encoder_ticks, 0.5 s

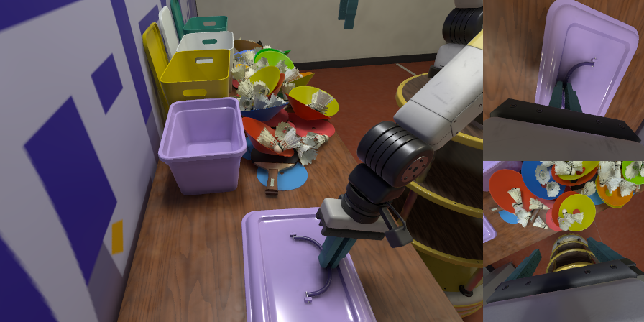R joints -25 14 1 95 -9 74 28, 513 3 359, 0 0 -100, 0 -100 0, 110. L joints 53 47 15 81 -16 36 -114, 579 596 39, 22 4 -98, 96 17 22, 9. Camera 683 946 542, 13 -79 -60, -99 -14 -4
1766,2213,2058,3133,1947,2893,2370,110,2652,2588,2215,2968,1861,2463,755,9

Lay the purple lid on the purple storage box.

1766,2212,2058,3134,1947,2893,2370,110,2656,2499,2240,2955,1883,2563,751,0
